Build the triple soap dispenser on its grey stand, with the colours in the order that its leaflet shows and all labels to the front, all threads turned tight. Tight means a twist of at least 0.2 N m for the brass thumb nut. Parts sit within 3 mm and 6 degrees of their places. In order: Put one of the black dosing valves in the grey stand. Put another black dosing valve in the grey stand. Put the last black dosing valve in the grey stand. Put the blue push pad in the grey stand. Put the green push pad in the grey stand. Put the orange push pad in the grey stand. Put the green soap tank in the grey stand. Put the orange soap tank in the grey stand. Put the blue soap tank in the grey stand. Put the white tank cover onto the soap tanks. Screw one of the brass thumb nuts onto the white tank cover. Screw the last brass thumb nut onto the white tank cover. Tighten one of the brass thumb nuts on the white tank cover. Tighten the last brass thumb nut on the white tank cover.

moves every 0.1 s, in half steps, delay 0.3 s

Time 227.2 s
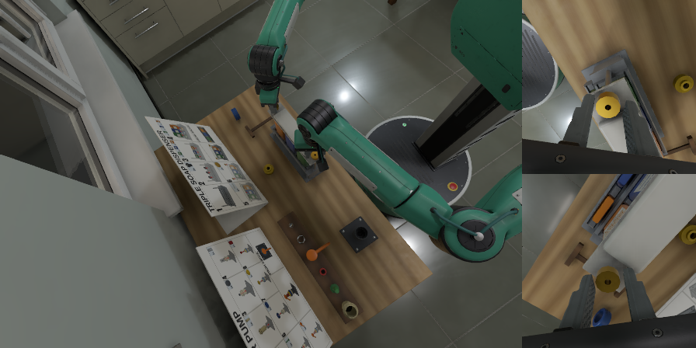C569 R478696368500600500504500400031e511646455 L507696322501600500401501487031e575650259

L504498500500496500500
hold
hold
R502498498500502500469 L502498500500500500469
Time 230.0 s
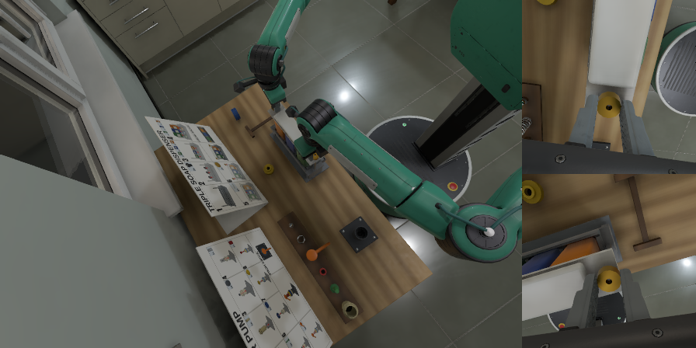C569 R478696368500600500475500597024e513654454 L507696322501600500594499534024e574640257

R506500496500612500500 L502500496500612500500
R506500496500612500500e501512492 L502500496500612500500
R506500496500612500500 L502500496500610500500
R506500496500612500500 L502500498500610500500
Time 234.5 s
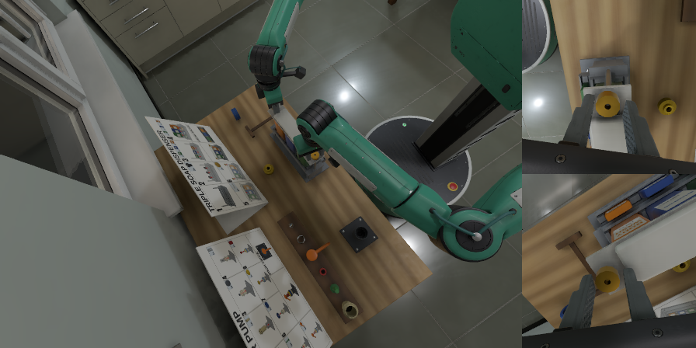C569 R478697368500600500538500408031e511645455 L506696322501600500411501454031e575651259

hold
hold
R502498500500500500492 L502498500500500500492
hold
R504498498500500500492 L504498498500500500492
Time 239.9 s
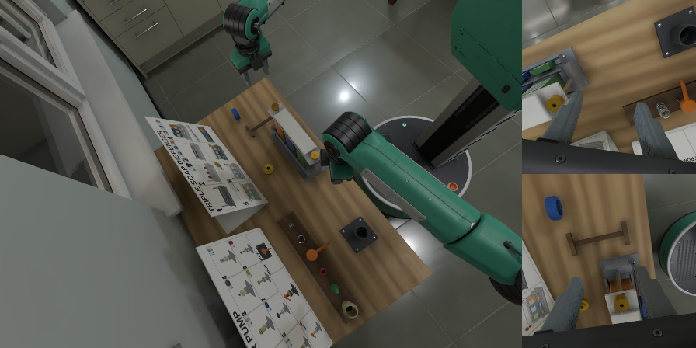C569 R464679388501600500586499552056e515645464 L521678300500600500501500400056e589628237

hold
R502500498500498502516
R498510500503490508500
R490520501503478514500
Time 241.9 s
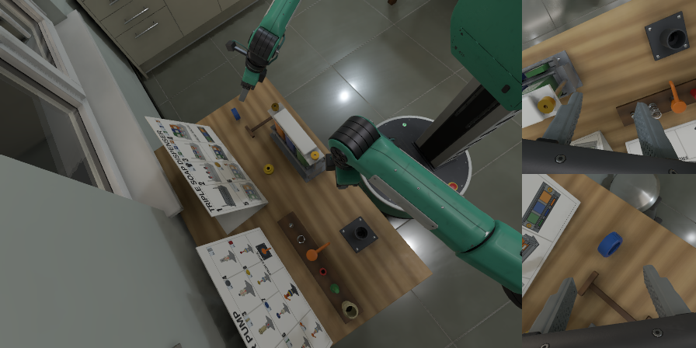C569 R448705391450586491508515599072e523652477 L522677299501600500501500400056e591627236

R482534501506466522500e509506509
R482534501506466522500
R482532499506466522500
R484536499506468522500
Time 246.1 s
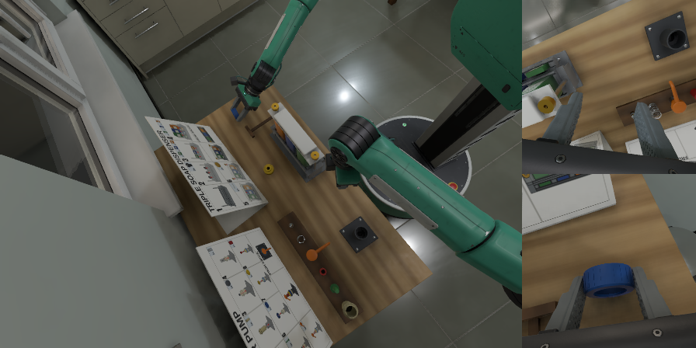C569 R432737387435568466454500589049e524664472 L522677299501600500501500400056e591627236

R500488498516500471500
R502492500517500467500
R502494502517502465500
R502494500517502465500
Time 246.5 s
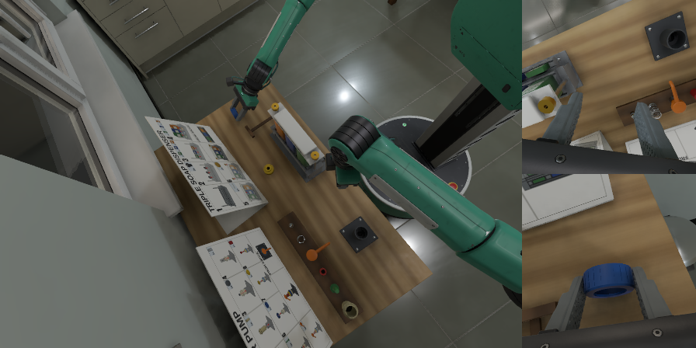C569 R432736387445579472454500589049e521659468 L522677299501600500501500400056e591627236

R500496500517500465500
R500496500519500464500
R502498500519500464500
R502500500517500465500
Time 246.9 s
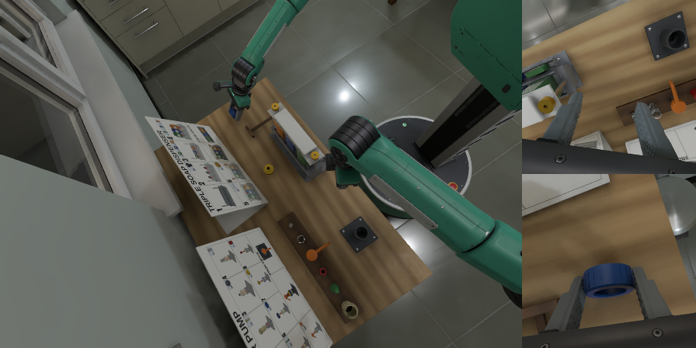C569 R431736388467593483455500589050e515656459 L522677299501600500501500400056e591627236

R502502502516500469500
R504502500516500473500
R504502500511500483500
R502502498505500492500
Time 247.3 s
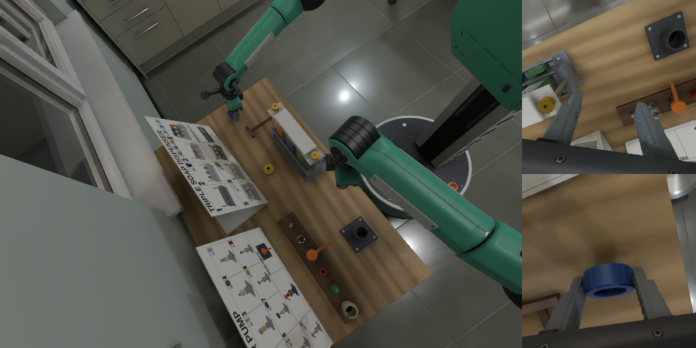C569 R431736388492600495454501589050e510655442 L522677299501600500501500400056e591627236

R498506500
R494506496
R494508494
R494510494
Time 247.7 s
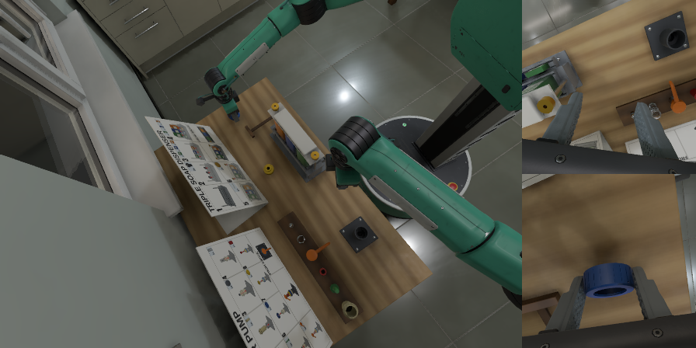C569 R430738388500600500454500589050e509656432 L522677299501600500501500400056e591627236

R496512496
R500510498
R502506500
hold
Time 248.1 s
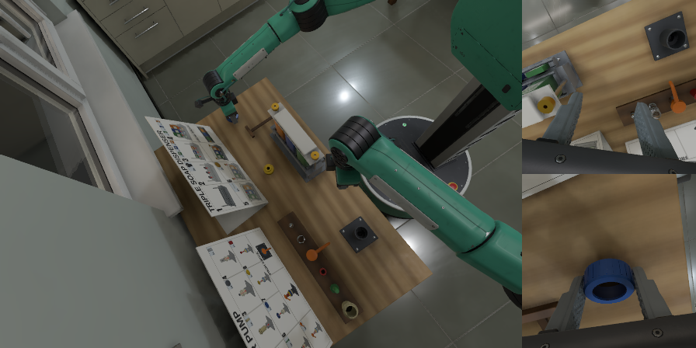C569 R428740387500600500454500589050e509657425 L522677299501600500501500400056e591627236

hold
R504498502500500500522
hold
hold
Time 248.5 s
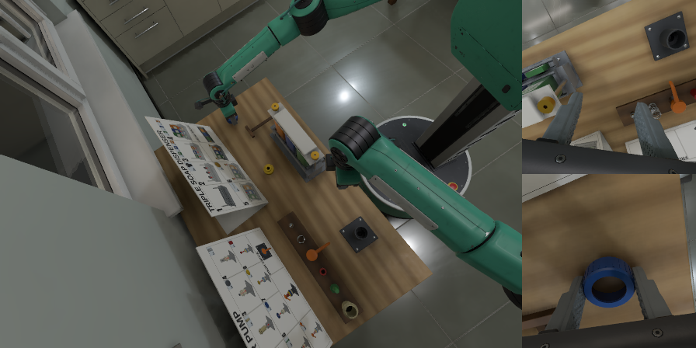C569 R428741387500600500454500589050e510658424 L522677299501600500501500400056e591627236

hold
R506490500
R508460503500502502500
R515428511500502504500
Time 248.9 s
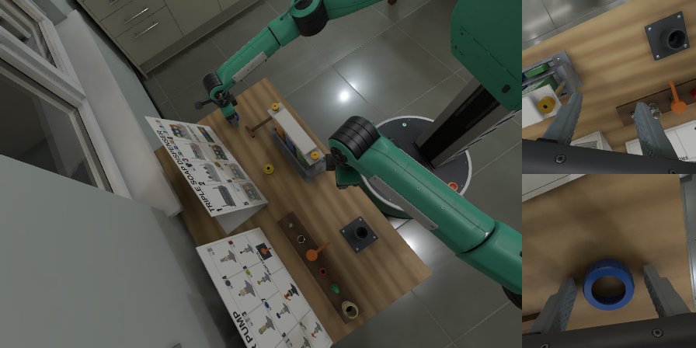C569 R428741387501600500454500589072e510658424 L522677299501600500501500400056e591627236

R520416528497504510500
R525418542491508519500
R528426552488512525500
R531430556486512529500
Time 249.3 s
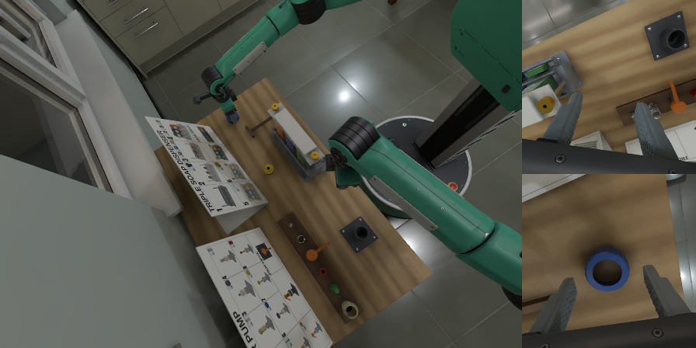C569 R430730389497600500456499590072e509652439 L522677299501600500501500400056e591627236

R533430558486512531500e544464625
R533430558486512531500
R530436554488512529500
R526446546490510525500
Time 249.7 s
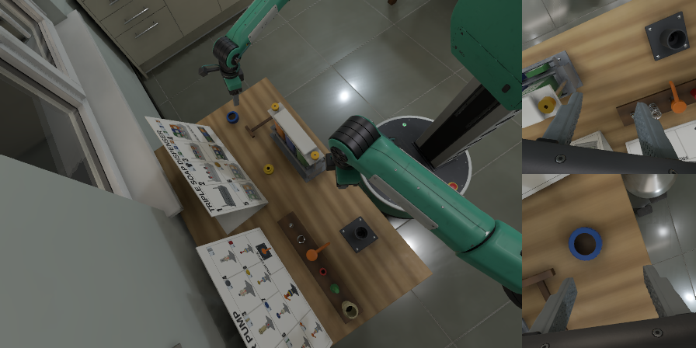C569 R436715401476597492464498593072e517644468 L522677299501600500501500400056e591627236

R516466529493506515500
hold
hold
hold
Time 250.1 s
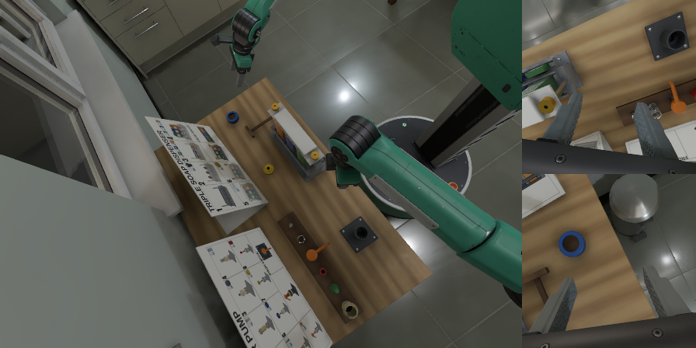C569 R441704410458590488471500596072e526640485 L522677299501600500501500400056e591627236

R502496500
hold
hold
R502494502
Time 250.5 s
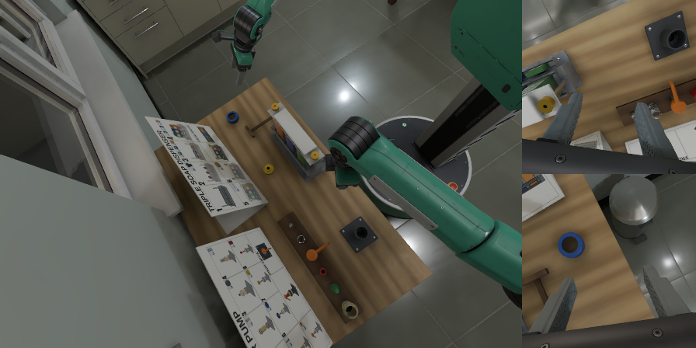C569 R441704410459590488471500596072e527640486 L522678299501600500501500400056e591627236

hold
hold
hold
hold
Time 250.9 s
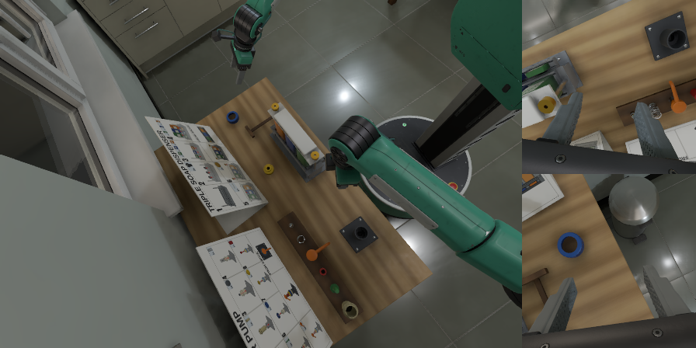C569 R440704411459590488471500596072e527640486 L522677299501600500501500400056e591627236

hold
hold
hold
hold
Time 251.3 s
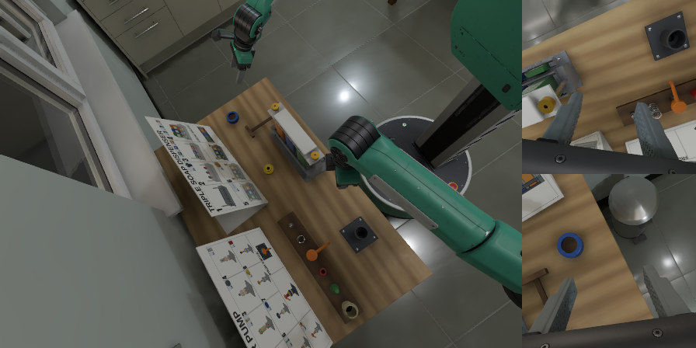C569 R441704411459590488471500596072e527640486 L522677299501600500501500400056e591627236

hold
hold
hold
hold
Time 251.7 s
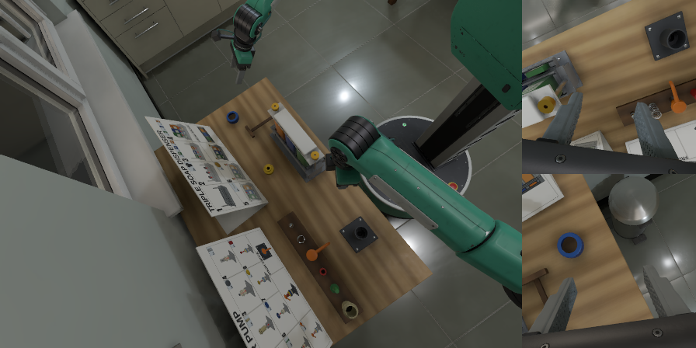C569 R440704411459590488471500596072e527640486 L522677299501600500501500400056e591627236

done
